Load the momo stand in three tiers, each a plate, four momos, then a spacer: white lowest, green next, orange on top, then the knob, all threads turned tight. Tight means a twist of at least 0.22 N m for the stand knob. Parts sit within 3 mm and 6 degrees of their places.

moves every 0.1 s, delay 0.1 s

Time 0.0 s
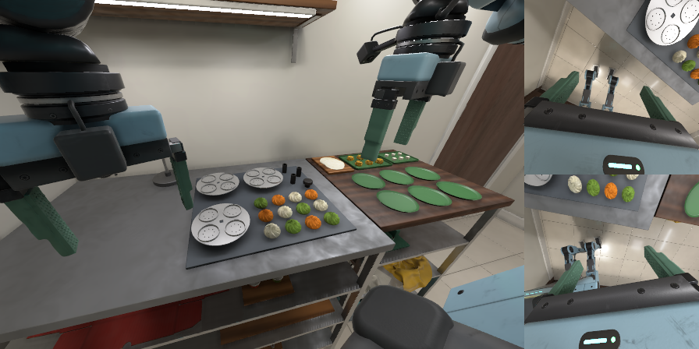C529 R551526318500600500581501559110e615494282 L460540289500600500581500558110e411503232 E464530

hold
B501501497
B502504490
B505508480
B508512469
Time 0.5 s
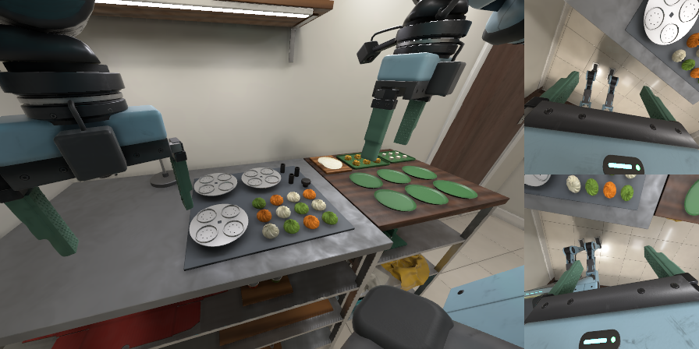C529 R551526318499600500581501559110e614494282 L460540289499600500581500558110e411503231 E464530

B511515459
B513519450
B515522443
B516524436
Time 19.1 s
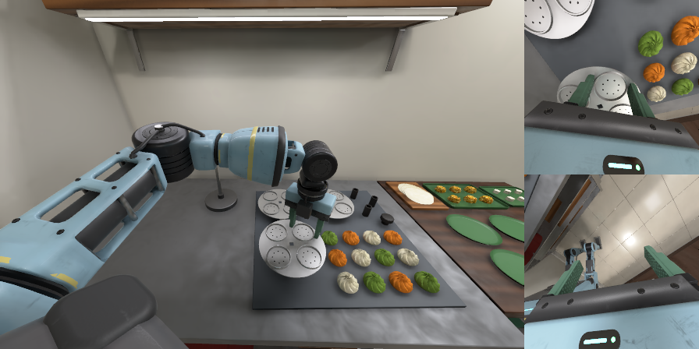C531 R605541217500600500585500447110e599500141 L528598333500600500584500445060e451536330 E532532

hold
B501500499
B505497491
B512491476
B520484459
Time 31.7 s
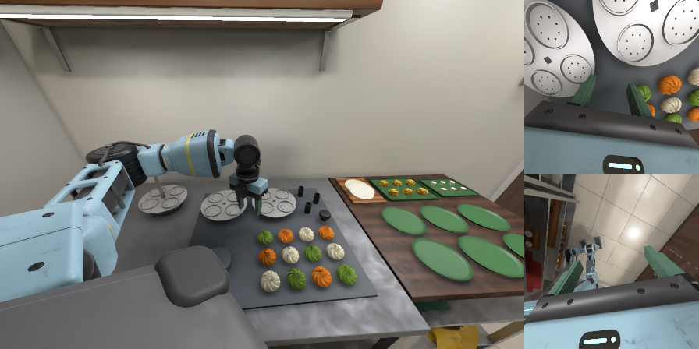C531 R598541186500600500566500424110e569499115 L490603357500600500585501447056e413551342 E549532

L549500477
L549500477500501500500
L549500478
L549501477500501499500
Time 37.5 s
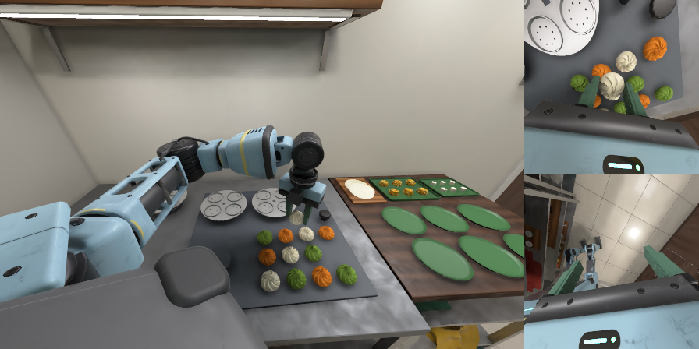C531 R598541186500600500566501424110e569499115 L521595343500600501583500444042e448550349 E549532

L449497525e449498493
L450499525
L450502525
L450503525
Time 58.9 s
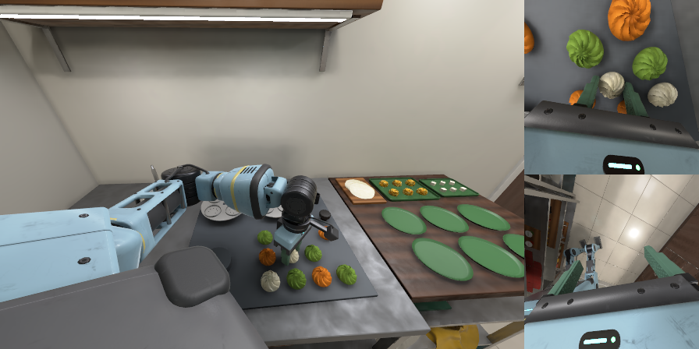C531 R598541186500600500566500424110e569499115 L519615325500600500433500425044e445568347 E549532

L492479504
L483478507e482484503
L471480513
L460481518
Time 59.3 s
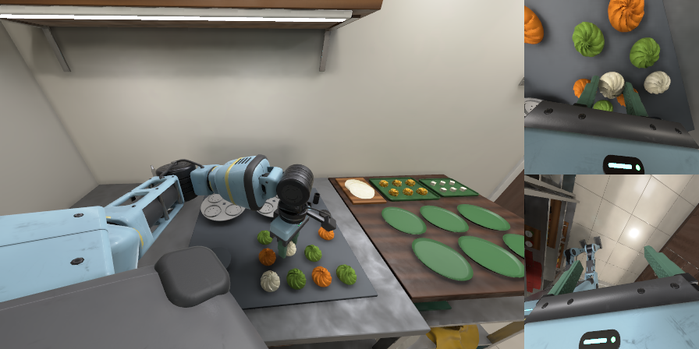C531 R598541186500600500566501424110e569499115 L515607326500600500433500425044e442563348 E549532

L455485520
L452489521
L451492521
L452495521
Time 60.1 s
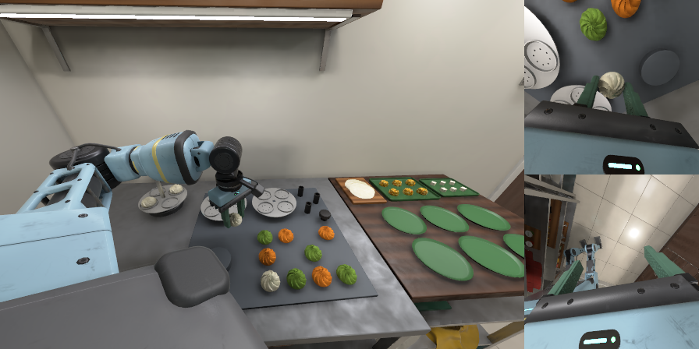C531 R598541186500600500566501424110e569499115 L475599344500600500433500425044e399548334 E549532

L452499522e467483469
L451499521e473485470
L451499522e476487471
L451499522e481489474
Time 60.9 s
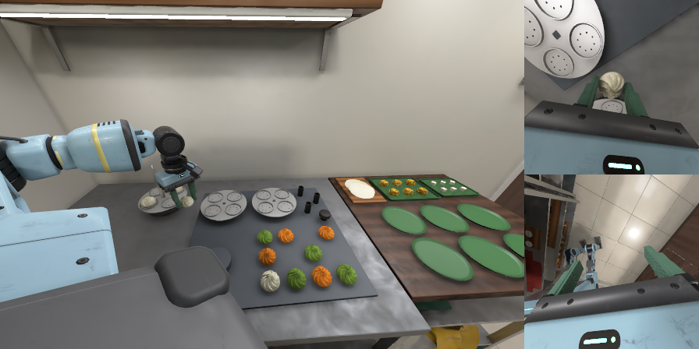C531 R598541186500600500566501425110e569499115 L433598363500600500433500425044e377535310 E549532

L466499515
L479500510e497502496
L490500505
hold
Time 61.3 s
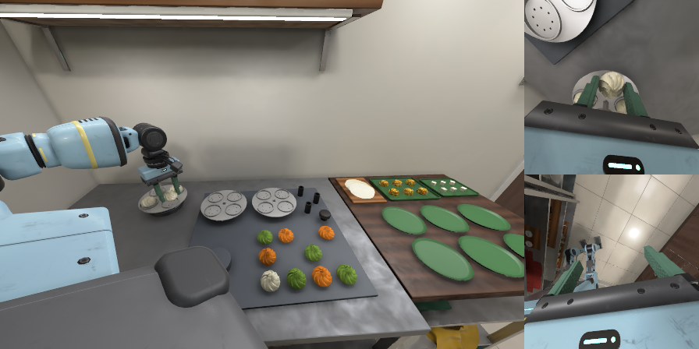C531 R598541186500600500566500425110e569499115 L418598370500600500433500425044e375534307 E549532

hold
hold
L496504503
L492510506
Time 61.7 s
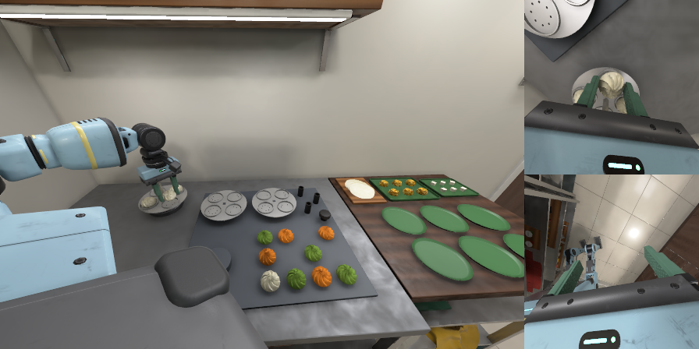C531 R598541186500600500566500424110e569499115 L417598371500600500433500425044e375534307 E549532

L492516507
L494519506
L496515503
L499509501500500500510
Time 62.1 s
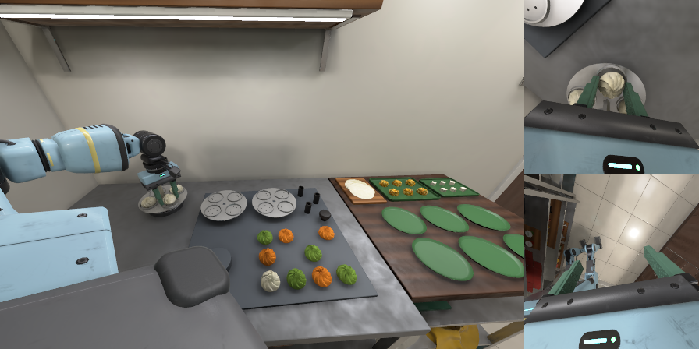C531 R598541186500600500566500424110e569499115 L414605373500600500433500425044e376535308 E549532

hold
L500501500
hold
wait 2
L500492499
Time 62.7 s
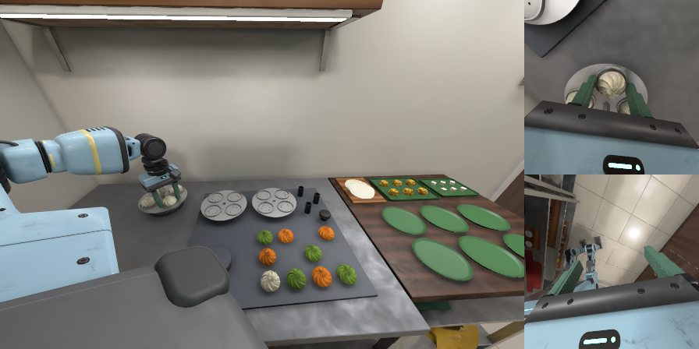C531 R598541186500600500566500424110e569499115 L413606373500600500433500425054e376535308 E549532

L502485498
L509484493500496500500
L518488487501490501503
L529493480501485502500e500500500
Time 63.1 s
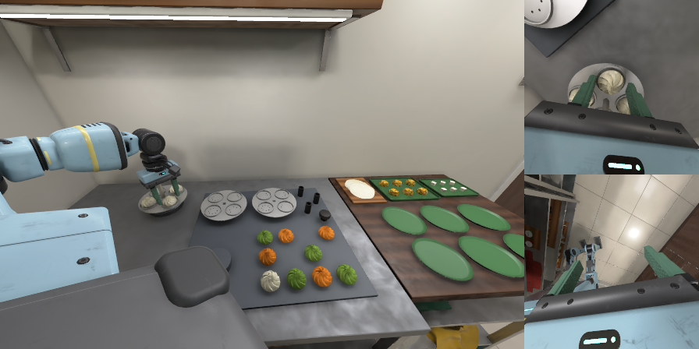C531 R598541186500600500566500424110e569499115 L415602372500600500435500424054e375534307 E549532

L537498474501481502500e502503504
L541501471501479502500
L542502469501479503500
L543502469501479503500
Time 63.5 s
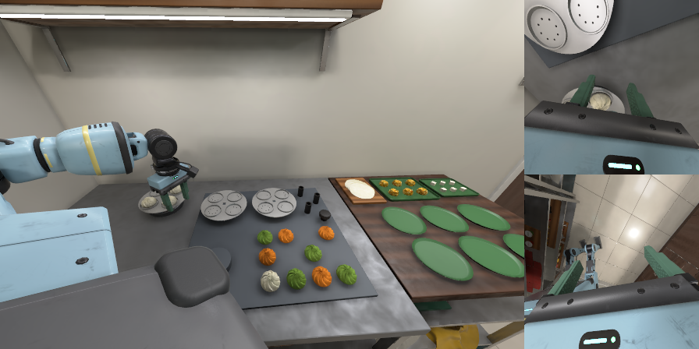C531 R598541186500600500566500424110e569499115 L430600361497600502457500409057e376534308 E549532

L542502469500478503500
L542502469500478502500
L542502469500478502500
L542502469500478503500
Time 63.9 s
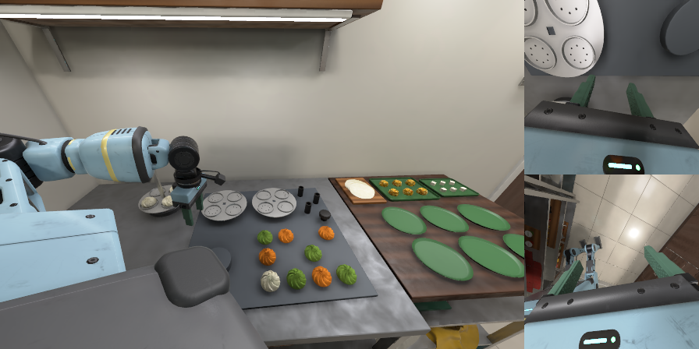C531 R598541186500600500566500424110e569499115 L448601348492600501488500401057e382537318 E549532

L542502469499478503500
L543502469499478502500
L542502469499478502500
L542502469499478503500e549525531
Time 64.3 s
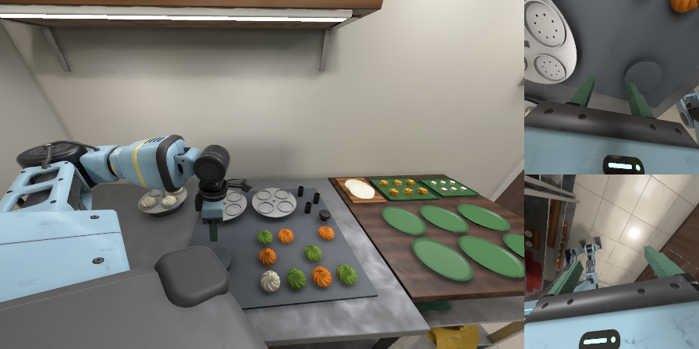C531 R598541186500600500566500424110e569499115 L466601334488599498520500402057e396547332 E549532

L543502468499479503500e554523527
L543501468499479502500
L543502468498478502500
L541503470498479502500
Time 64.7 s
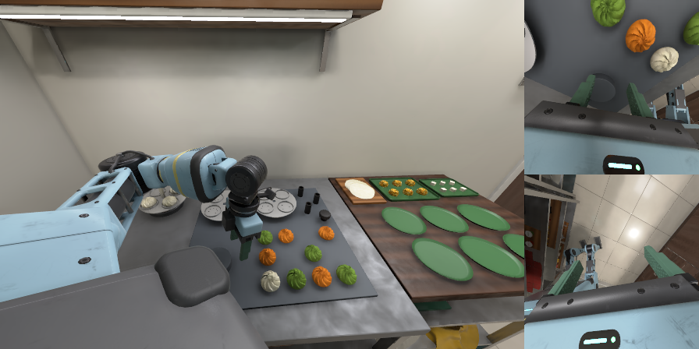C531 R598541186500600500566500424110e569499115 L485602320485599492550500413057e419558344 E549532

L539502472498480502500
L529501478498485501500
L519500486499490500500
L509500493
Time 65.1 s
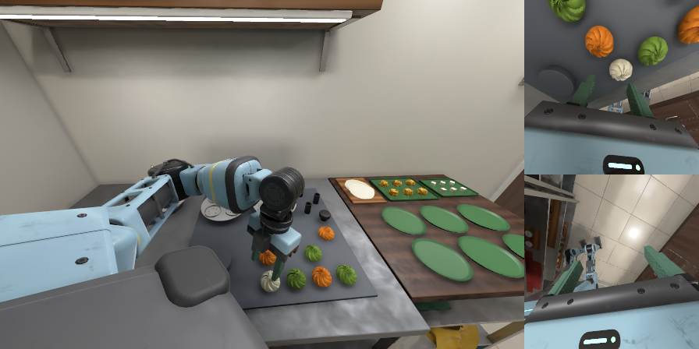C531 R598541186500600500566500424110e569500115 L501603308485598486572500430057e440565347 E549532

hold
hold
hold
hold
L499506500
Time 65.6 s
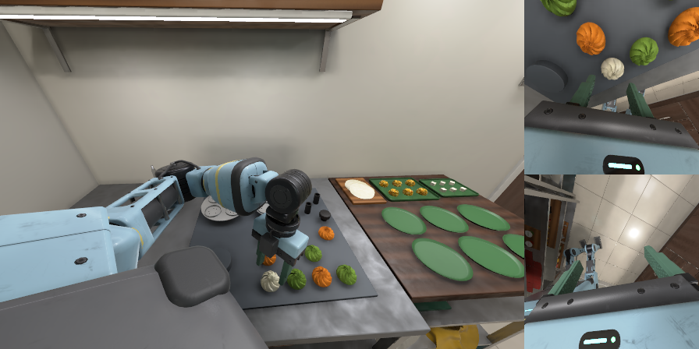C531 R598541186500600500566500424110e569500115 L503603307486598485574500433057e443565347 E549532

L499514500
L500521500
L500525501500500500497
L500521501500500500496e497505499
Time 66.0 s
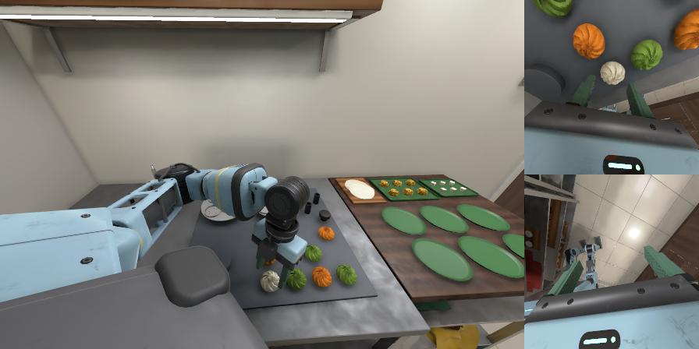C531 R598541186500600500566500424110e569500115 L503608307486598485574500433057e442568347 E549532

L500514500
L500506500500500500497
hold
L500500500500500500497
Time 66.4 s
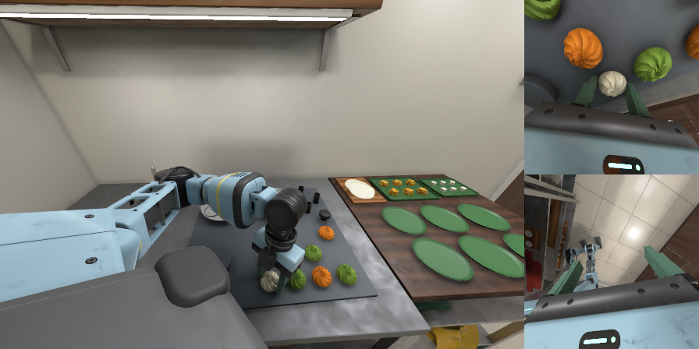C531 R598541186500600500566500425110e569499115 L503614307486598484574500433050e441569346 E549532

hold
hold
L500500500500500500497
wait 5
L500500500500500500497
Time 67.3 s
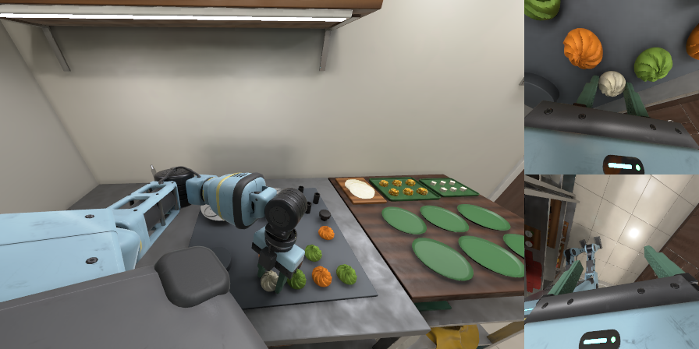C531 R598541186500600500566500424110e569499115 L503615307486598484574500433044e440569346 E549532

L500500500500500500496
L500500500500500500509
L500500500500500500497
L500500500500500500496
L500500500500500500509
L500500500500500500497
hold
L500500500500500500509
L500500500500500500509
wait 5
L500492500
L500484501500499500500
L495480507500498500500
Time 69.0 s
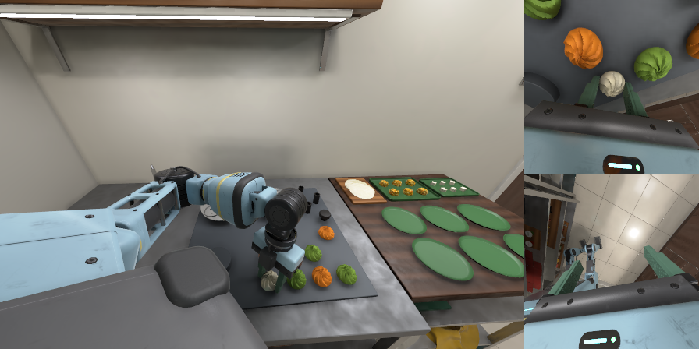C531 R598541186500600500566500425110e569499115 L503613307486598484574500433042e441569346 E549532

L488480515500497500500
L480480525500496500500
L474481533500494500500
L471482538500492500500
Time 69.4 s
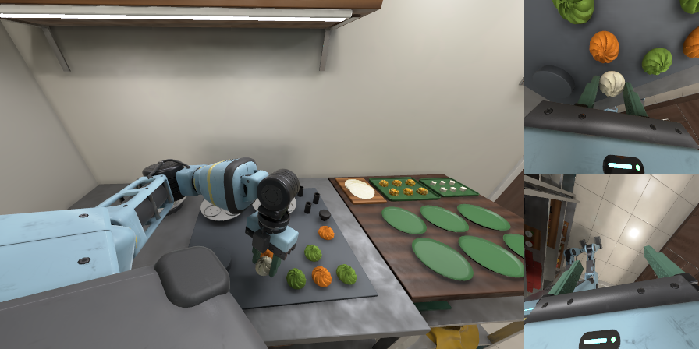C531 R598541186500600500566501424110e569499115 L498605313487598484577500436042e433563347 E549532

L470483540500492501500
L469483540500493501500
L469483540500493500500
L469483540500492500500
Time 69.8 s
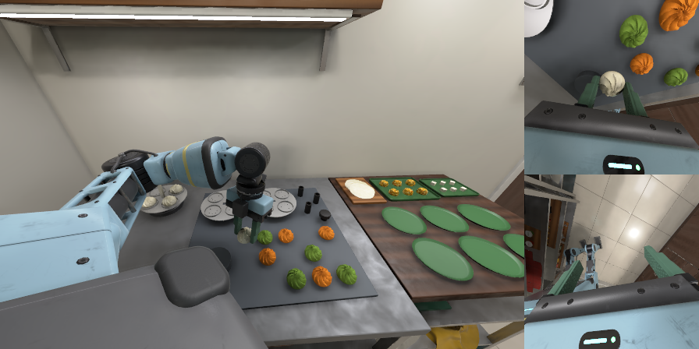C531 R598541186500600500566501424110e569499115 L485597330488598482584500446042e416556343 E549532

L470484540501492500500
L470484540501492500500
L470483540500493500500
L469483540500492501500
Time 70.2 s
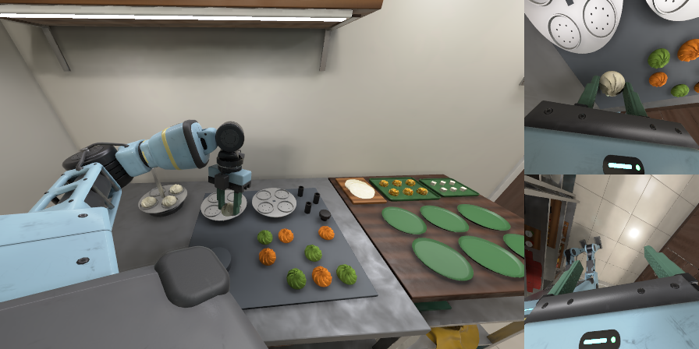C531 R598541186500600500566501424110e569499115 L472590348491598481590500456042e404550338 E549532

L469483540500492501500
L470483540500493500500
L472485538501493500500
L480490526501495500500
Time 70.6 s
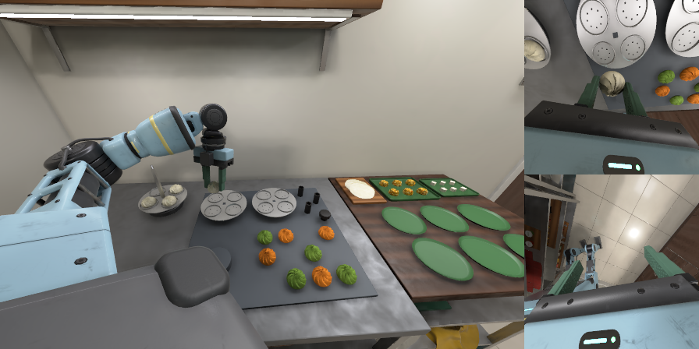C531 R598541186500600500566501424110e569499115 L459582365493598480594500467042e400547335 E549532

L489495514500497501500
L495497508
L496497507501499500500e501496501
Re500499500 L495496508501498500500e500493500
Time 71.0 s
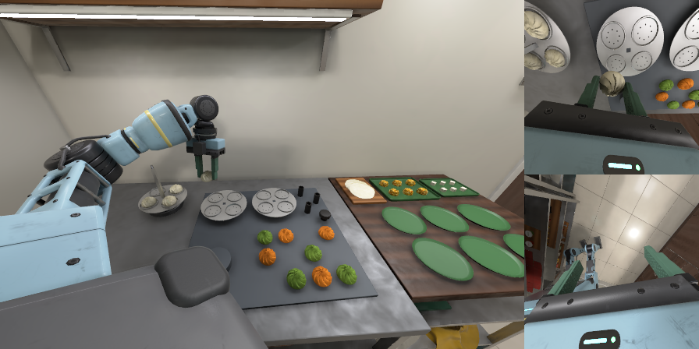C531 R598541186500600500566500424110e569499115 L453579373494598479596500472042e401547335 E549532

L494497508e500494500
L493496509500498500500e502496501
L494496508e502498501
Re500501500 L494497507500499501500e501494500
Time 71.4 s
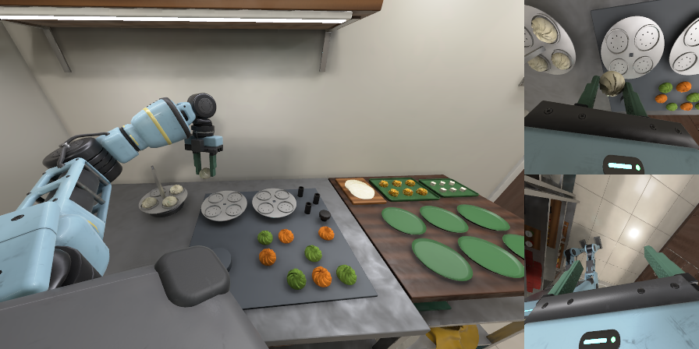C531 R598541186500600500566500424110e569500115 L450578377495598480597500474042e401546336 E549532

L494496508500498500500e501492500
Re500500500 L489493514500497500500e502489501
Re500501500 L484491521500496500500e504488502
L479490526500495500500e507487502
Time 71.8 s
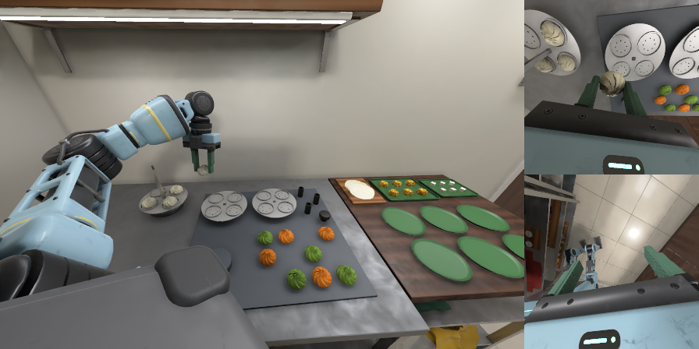C531 R598542186500600500566500424110e569500115 L448577381495598479597500477042e402543336 E549532

L474490527501494500500e506488502
L467494528501493500500e506492503
L459500527500492500500
L454509520500492501500
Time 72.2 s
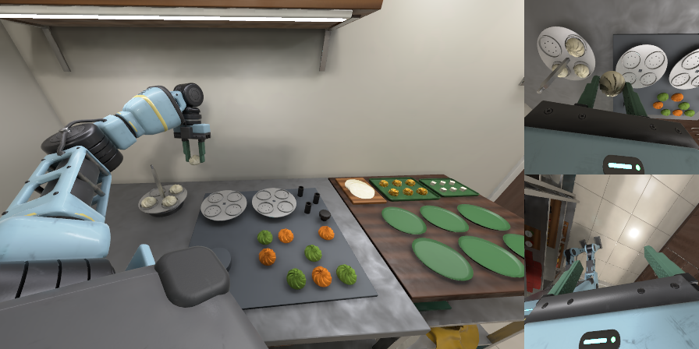C531 R598541186500600500566501425110e569500115 L436573392497598479599500486042e404538337 E549532

L452518510500493501500
L453525501500494500500
L455528495501495500500
L456530492501496501500
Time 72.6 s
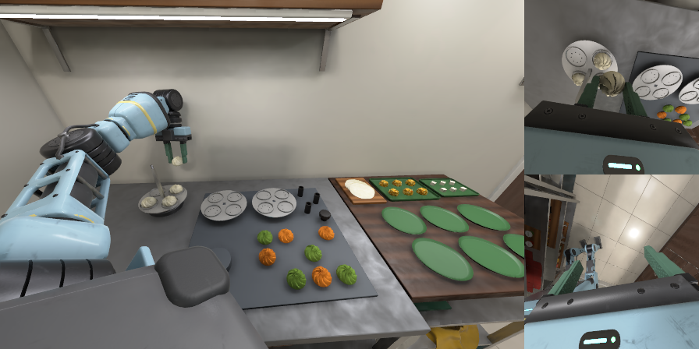C531 R598541186500600500566501424110e569500115 L416579397499598478600500496042e401542335 E549532

Re500500501 L457530491500496501500e481517486
L458529492500495500500
L459526492500495500500
L471518494500497500500
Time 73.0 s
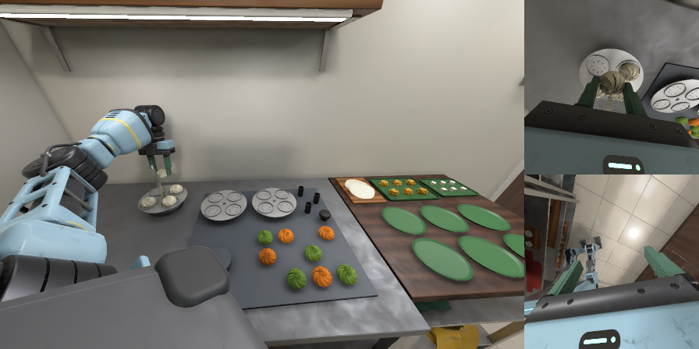C531 R598541186500600500566501424110e569499115 L398592394500598479600500503042e393549330 E549532

L487509497
L495504499
L499501500500499500500
hold
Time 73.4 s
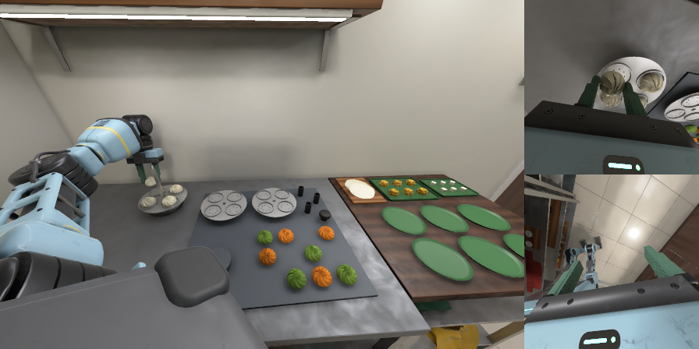C531 R598541186500600500566500424110e569499115 L390597392501598479600500505042e390551327 E549532

L500500500500500500500
L503502499
L507506496
L508511495
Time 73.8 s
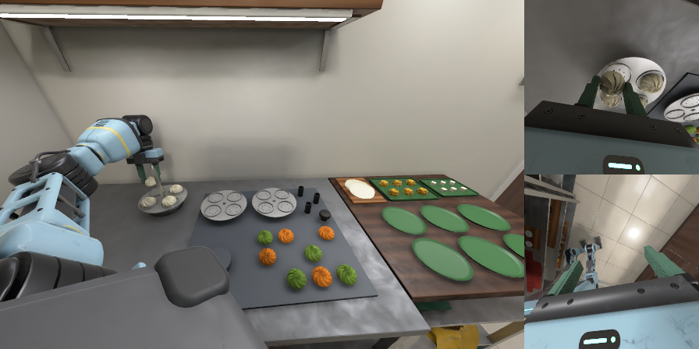C531 R598541186500600500566500424110e569499115 L390597392501598479600500506042e390551327 E549532

L507517495
L505518496
L503512498
L501507500500500500511
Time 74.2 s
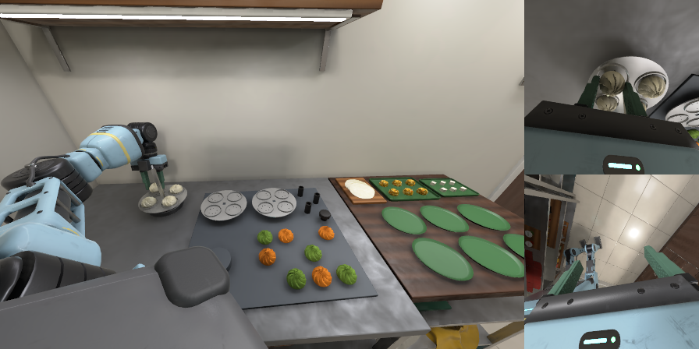C531 R598541186500600500566500424110e569499115 L393604390501598479600500506042e388553325 E549532

hold
hold
hold
hold
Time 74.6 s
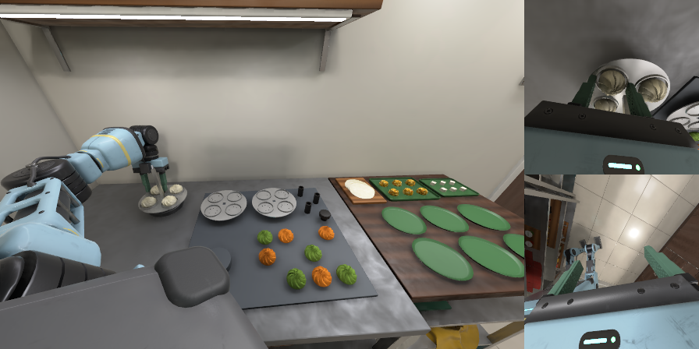C531 R598541186500600500566500424110e569499115 L393606390501598479600501506053e388553325 E549532

hold
L500492500
L501484500
L510480502500499500500
L521479504499497500500
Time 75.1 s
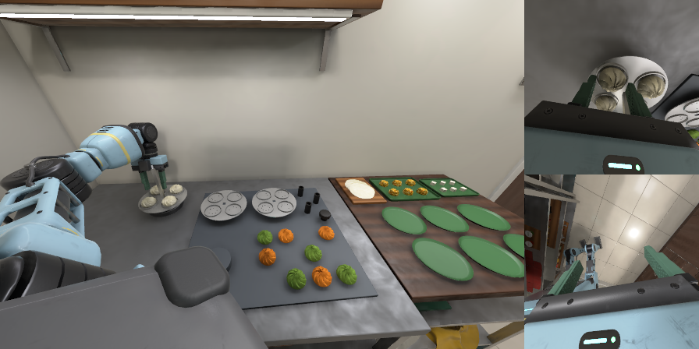C531 R598541186500600500566500424110e569499115 L394602390501598479600500506053e388553325 E549532

L535479506498496500500
L544480508497495500500
L550483507497494500500
L553486505497493499486
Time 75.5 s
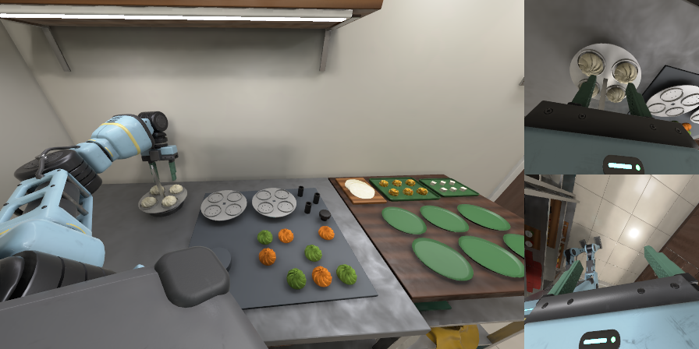C531 R598541186500600500566500424110e569499115 L407593393502597477599501511053e393549330 E549532

L554490501497493499500
L554494498497494499500
L555498495497494499500
L555501492497493499500
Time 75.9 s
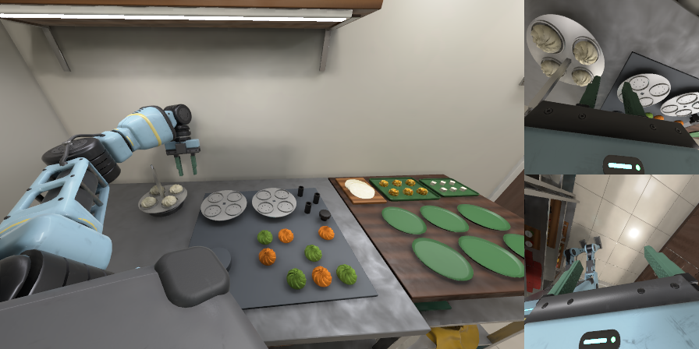C531 R598541186500600500566500424110e569499115 L430589393505596473598501521039e402545336 E549532

Re500500500 L554504490497493499500e516493509
L553506489497493499500e517492509
L553506489497493498500
L554507488497493498500
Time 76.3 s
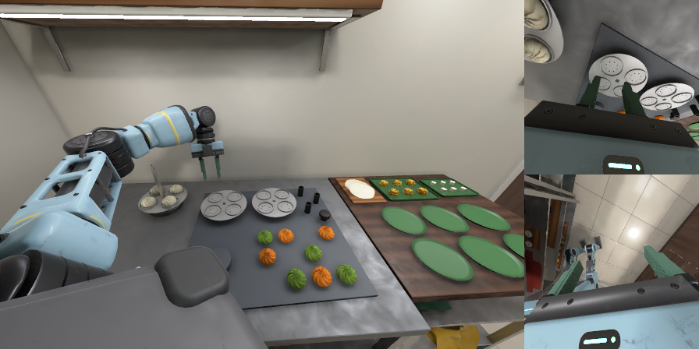C531 R598541186500600500566500424110e569499115 L454590389509595470595501531039e409542340 E549532

L554507488497493498500
L554506489497493498500
L554506489497493498500
L554507488497493499500e528496509
